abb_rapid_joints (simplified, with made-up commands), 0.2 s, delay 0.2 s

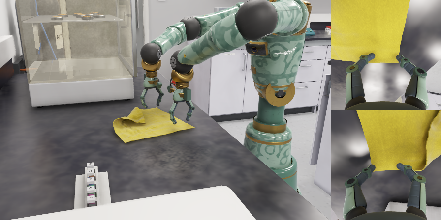R joints 83 -4 -100 57 86 -77 32, 438 85 26, 0 0 -100, 86 51 0, 34, tips 0 -23 96, 0 22 97. L joints 102 59 -125 114 82 -62 86, 346 225 25, 0 0 -100, -86 -51 0, 34, tips 0 22 96, 0 -23 97. Torso joints 397. Camera 397 1079 355, 0 -94 -33, -100 0 0
T_ROB_R: MoveAbsJ [83.2,-4.3,-99.5,57.0,85.7,-76.9,32.3], v10, fine, tool0;
T_ROB_R: g_MoveTo 34.1;
T_ROB_R: Set_thumb [0.0,-22.7,96.2];
T_ROB_R: Set_index [0.0,22.4,96.5];
T_ROB_L: MoveAbsJ [101.7,59.2,-125.2,113.8,81.6,-62.5,86.2], v10, fine, tool0;
T_ROB_L: g_MoveTo 34.2;
T_ROB_L: Set_thumb [0.0,22.4,96.1];
T_ROB_L: Set_index [0.0,-22.7,96.9];
Set_torso [396.7];

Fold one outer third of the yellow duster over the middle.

T_ROB_R: MoveAbsJ [82.3,-4.2,-99.9,57.1,85.0,-76.2,32.3], v20, fine, tool0;
T_ROB_R: g_MoveTo 34.5;
T_ROB_R: Set_thumb [0.0,-22.9,96.2];
T_ROB_R: Set_index [0.0,22.6,96.6];
T_ROB_L: MoveAbsJ [100.5,58.8,-125.4,113.2,80.8,-61.5,86.5], v30, fine, tool0;
T_ROB_L: g_MoveTo 34.1;
T_ROB_L: Set_thumb [0.0,22.5,96.2];
T_ROB_L: Set_index [0.0,-22.4,96.9];
